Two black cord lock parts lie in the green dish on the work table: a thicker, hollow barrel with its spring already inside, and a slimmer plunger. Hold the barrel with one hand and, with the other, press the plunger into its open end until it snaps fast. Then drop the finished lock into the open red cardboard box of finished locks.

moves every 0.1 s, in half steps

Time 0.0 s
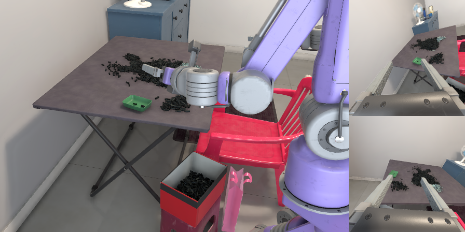C533 R572591519409523534532489594080e647500445 L494587445460524588590530533080e575497383

hold
L500502503497502503500
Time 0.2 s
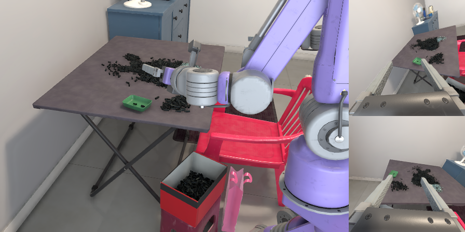C533 R572591519409523534532489594080e647500445 L494587445460524588590530533080e575497383

L499506507492506509500
L497512516482512519500
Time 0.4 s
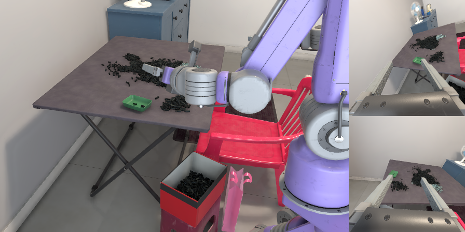C533 R572591519409523534532489594080e647500445 L494588446461526588589535529080e575497384

L496518527473520530500
L495524535467528541500
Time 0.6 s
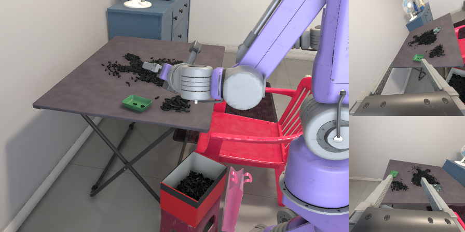C533 R572590519409523534532489594080e647500445 L494590450465531588585549517080e574497384

L496528537464532545500
L496530537462534547500
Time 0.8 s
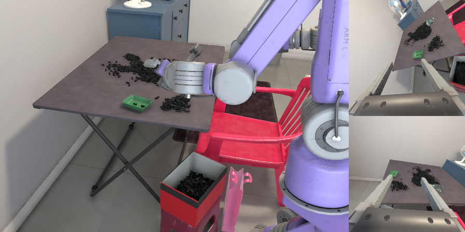C533 R572591519409524534532489594080e647500445 L493593454470537588576565499080e572498384

L496528537464536548500
L494528539466540549500
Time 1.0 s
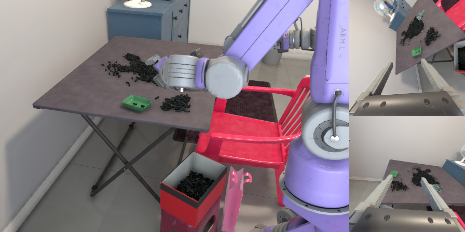C533 R572591519409523534532489594080e647500445 L493596458475544586562576480080e571498385

L494528539466540549500
L494528539467542548500
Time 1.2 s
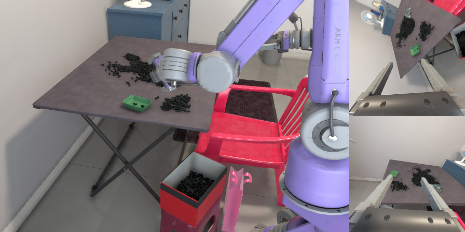C533 R572591519409524534532489594080e647500445 L492600462479550584542582461080e569499387

L496528537470544547500
L496528537470544547500
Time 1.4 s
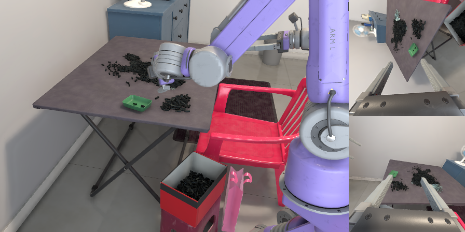C533 R572591519409523534532489594080e647500445 L492602465482555582526583450080e566499388

L494528536471546546500
L494528536472548547500
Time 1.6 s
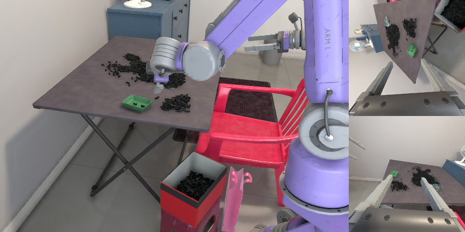C533 R572591519409523534532489594080e647500445 L491606470487562577495577437080e564500390

L493528538474548546500
L493528538474550546500
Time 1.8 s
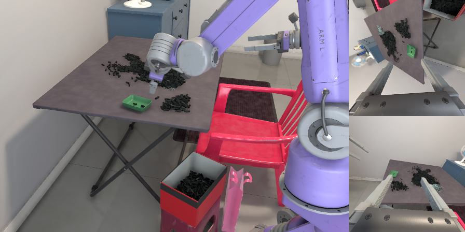C533 R572591519409524534532489594080e647500445 L490609474489568573471568433080e562501392

L494528536474550546500
L494526536475552544500
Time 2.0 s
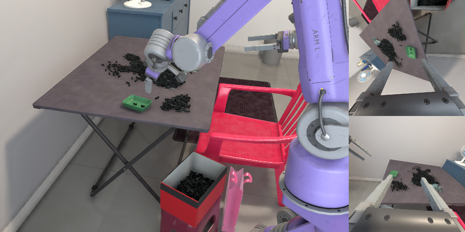C533 R572591519409524534532489594080e647500445 L489612478491573568447554435080e560503395

L492526535476554542500
L491528537476554542500
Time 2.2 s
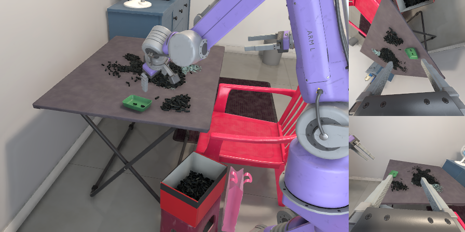C533 R572591519409524534532489594080e647500445 L488615482492577563427539444080e557504397

L491528537476554542500
L491526537477556541500
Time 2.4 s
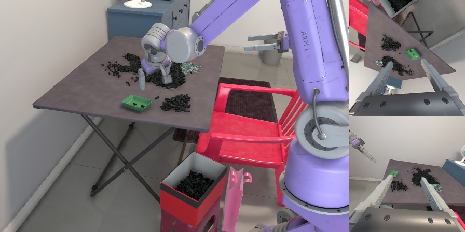C533 R572591519409524534532489594080e647500445 L488618486492581558412522458080e555506401

L491526537479558539500
L491526537477558538500
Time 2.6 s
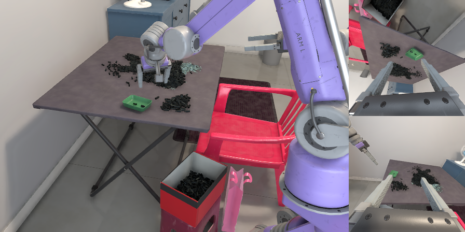C533 R572591519409524534532489594080e647500445 L487621490492585553403505477080e553508404

L491526537477558538500
L491526537477558538500
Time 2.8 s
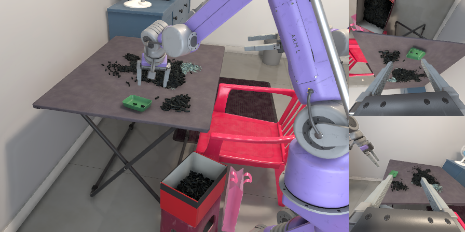C533 R572591519409524534532489594080e647500445 L486623494491588547401490500080e552510408

L491526537477560538500
L490526538477560535500
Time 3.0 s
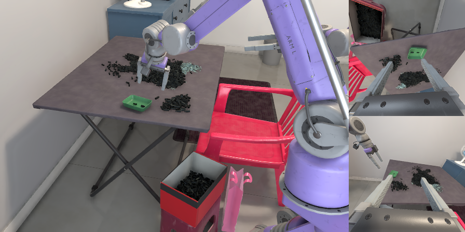C533 R572591519409524534532489594080e647500445 L485626498488590542405477523080e550513411

L490526538475560534500
L488526537475560534500
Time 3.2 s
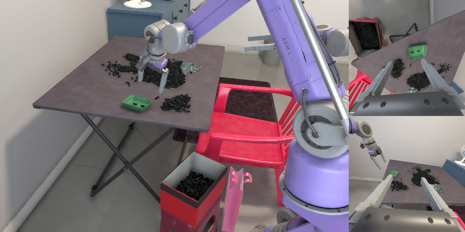C533 R572591519409524534532489594080e647500445 L484629503486592536417469546080e549516415

L488526537475562534500
L488526537475562531500
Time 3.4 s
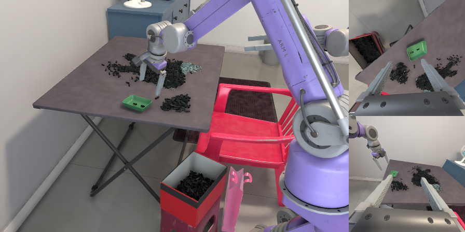C533 R572591519409524534532489594080e647500445 L482632507482593531434465567080e548519419

L490524538473560530500
L487524538472560531500
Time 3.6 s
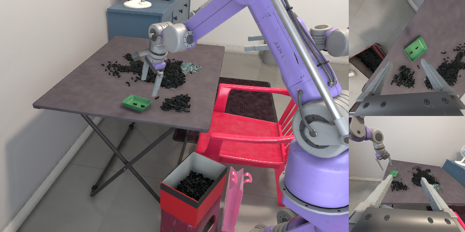C533 R572591519409524534532489594080e647500445 L481635511478594526455467583080e547523423

L489524540472562531500
L487524538472560529500
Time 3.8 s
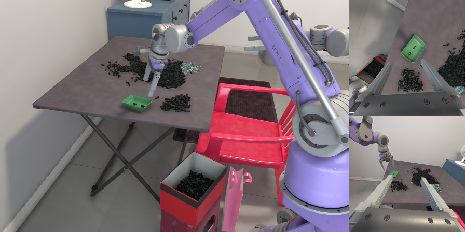C533 R572591519409524534532489594080e647500445 L480637515473594522480472594080e547527427

L487526538470560527500
L488524537469558526500
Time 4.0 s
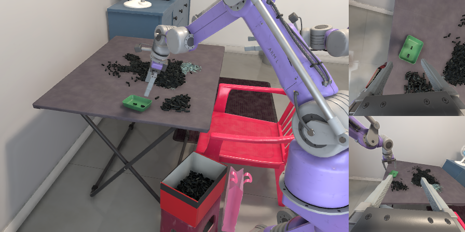C533 R572591519409524534532489594080e647500445 L478640519468593518504482598080e546532431

L490520535470552525500
L493516528478540518500
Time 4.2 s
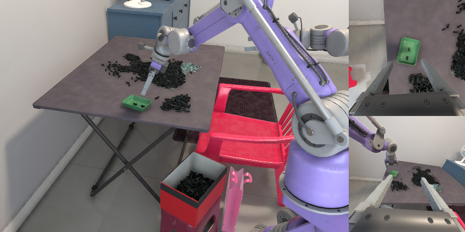C533 R572591519409524534532489594080e647500445 L477642523463592514523494597080e547536435

L495510516486526512500
L497506507492514507500
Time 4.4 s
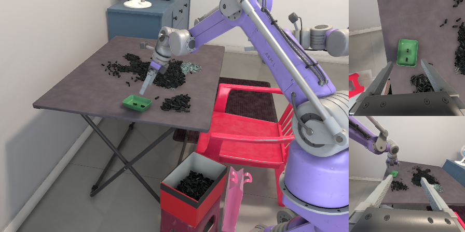C533 R572591519409524534532489594080e647500445 L477643524461591513531499595080e547539437

hold
hold
L500500500
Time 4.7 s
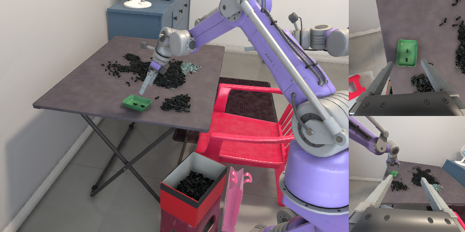C533 R572591519409523534532489594080e647500445 L477643524460591513531500595080e547539437

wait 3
L496504502500502500460
L489510504500504503460
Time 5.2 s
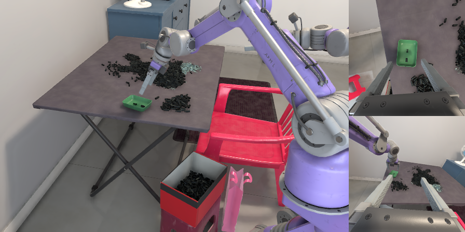C533 R572591519409523534532489594080e647500445 L477644524460591513532500595080e546540438

L481520508500508503460
L473530512502510501460
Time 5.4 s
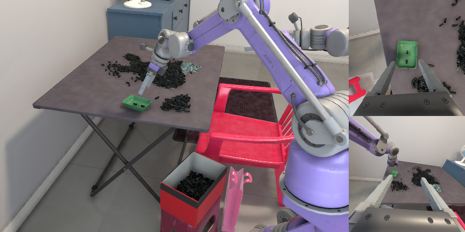C533 R572590519409523534532489594080e647500445 L475646525459590515535500594057e546542438

L463538514503512503464
L459544516502514504500
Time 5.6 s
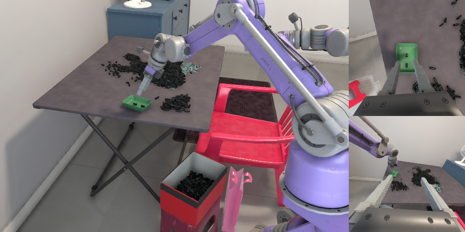C533 R572591519409523534532489594080e647500445 L472648526460590516537500593036e543546439

L462542516502514504500
L467534515502512504500
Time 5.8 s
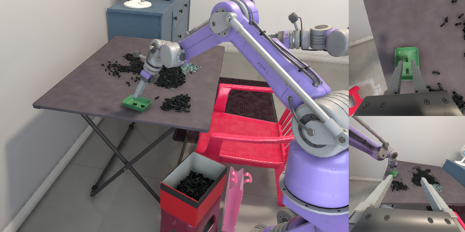C533 R572591519409524534532489594080e647500445 L468653528459589519542500591021e541551440

L477522510
L488512506502504501500
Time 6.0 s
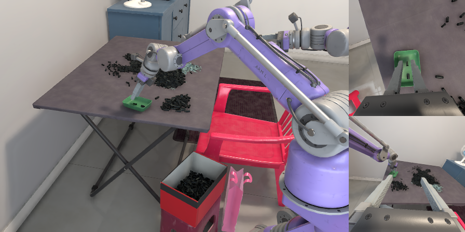C533 R572591519409524534532489594080e647500445 L464657530459589521546500589021e540554441

L496506502
L497504500
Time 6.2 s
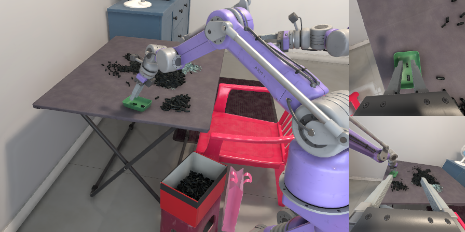C533 R572591519409524534532489594080e647500445 L463658530459588522547500588021e539555441

hold
hold
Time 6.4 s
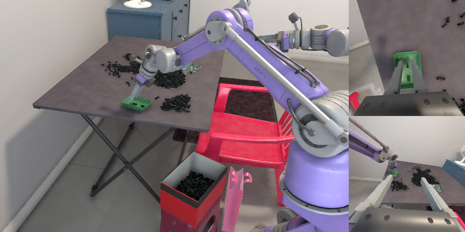C533 R572591519409523534532489594080e647500445 L463658530459588522547500588021e539555441

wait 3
L500504500499500502496
L500510500
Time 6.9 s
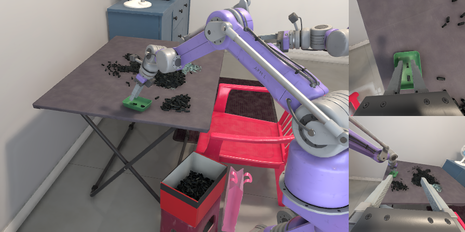C533 R572591519409523534532489594080e647500445 L463658530458588522547500588021e539556441

L502518501500500500500
L502522501
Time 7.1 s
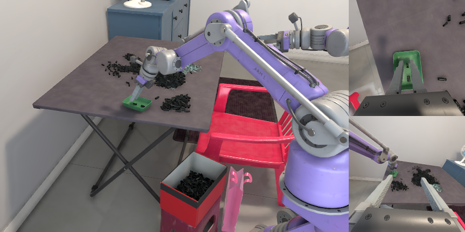C533 R572591519409523534532489594080e647500445 L463660530458588522547500588017e539557441

L500522500
L500520500
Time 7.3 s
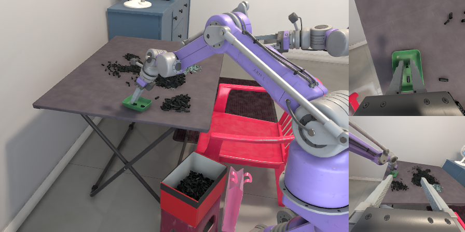C533 R572591519409524534532489594080e647500445 L463662530458588522547500588017e539558442

L500514500
L500508500
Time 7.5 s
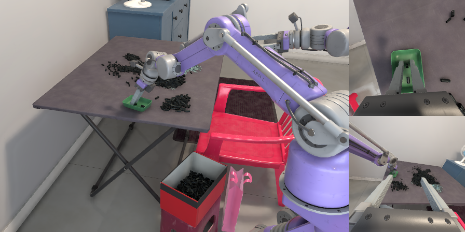C533 R572591519409524534532489594080e647500445 L463664530458588522547500588017e538560442

hold
hold
L500500500
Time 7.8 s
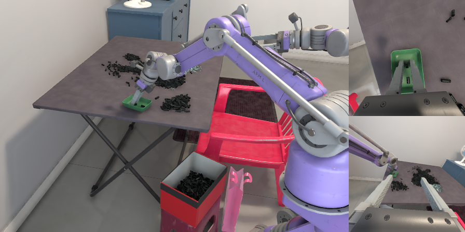C533 R572591519409523534532489594080e647500445 L463664530458588522547500588017e538560442

L500498500
hold
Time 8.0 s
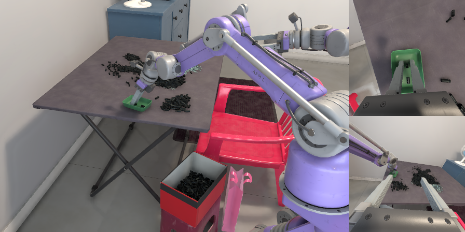C533 R572591519409523534532489594080e647500445 L463664530458588522547500588017e538560442

L500498500500500500490
hold
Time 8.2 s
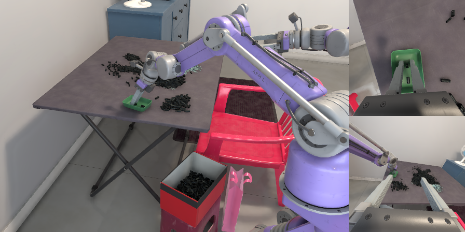C533 R572591519409523534532489594080e647500445 L463664530458588522547500588016e538560442

hold
hold
